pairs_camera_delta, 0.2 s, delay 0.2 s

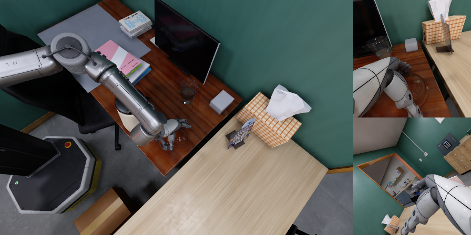R -448 526 208, 66 -66 35, 75 56 -35, 104, tips 9 -10 133, 25 112 135, 7 113 135, -11 113 131. L 17 95 783, 32 56 76, -55 76 -34, 104, tips 8 15 131, 26 -122 131, 6 -124 134, -12 -123 129. Camera 780, 1 -39 -92

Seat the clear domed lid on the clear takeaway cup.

R: position x=+0 y=+0 z=+0 rotation rx=+0.0 ry=+0.1 rz=+0.0 | L: position x=+0 y=+0 z=+0 grip=-22 thumb thumb_x=+3 thumb_y=-20 thumb_z=+3 index index_x=-1 index_y=+22 index_z=+5 middle middle_x=+0 middle_y=+24 middle_z=+2 ring ring_x=+1 ring_y=+22 ring_z=+3
